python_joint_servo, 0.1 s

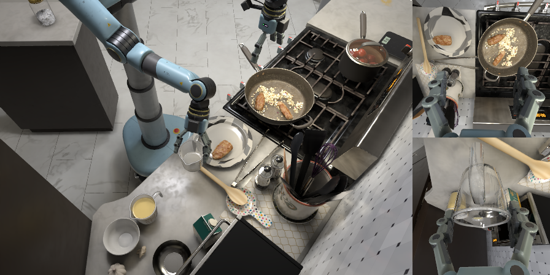R joints 37 -10 55 -41 -82 74, 616 -265 170, 23 -52 -82, 92 40 0, 86. L joints 62 -15 53 -8 -115 10, 622 101 372, 0 0 -100, 0 100 0, 104. Torso joints 747. Camera 965 -594 1036, -35 41 -85, 76 65 0
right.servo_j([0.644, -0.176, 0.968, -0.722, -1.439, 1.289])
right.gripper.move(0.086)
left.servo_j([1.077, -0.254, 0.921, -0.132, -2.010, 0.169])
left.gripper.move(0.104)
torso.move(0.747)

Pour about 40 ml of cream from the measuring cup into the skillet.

right.servo_j([0.657, -0.212, 1.041, -0.687, -1.385, 1.033])
right.gripper.move(0.076)
left.servo_j([1.042, -0.252, 0.991, -0.131, -2.007, 0.142])
